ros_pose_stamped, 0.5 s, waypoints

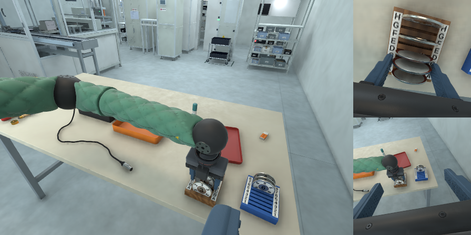R 626 -251 1266, 78 45 -42, 53 -84 7, 110. L 851 38 858, 14 8 -99, 50 -86 0, 67. Camera 565 -213 1333, 47 70 -54, 84 -55 2
right_pose: {position: {x: 0.6256, y: -0.2514, z: 1.2664}, orientation: {x: -0.805, y: -0.253, z: -0.523, w: 0.118}}
right_gripper: {position: 0.1100}
left_pose: {position: {x: 0.8512, y: 0.0377, z: 0.8578}, orientation: {x: -0.962, y: -0.260, z: -0.076, w: 0.022}}
left_gripper: {position: 0.0672}

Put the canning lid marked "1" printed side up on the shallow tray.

right_pose: {position: {x: 0.6248, y: -0.2517, z: 1.2668}, orientation: {x: -0.805, y: -0.253, z: -0.524, w: 0.117}}
left_pose: {position: {x: 0.8756, y: 0.0508, z: 0.9381}, orientation: {x: -0.942, y: -0.328, z: -0.066, w: -0.024}}
left_gripper: {position: 0.0626}
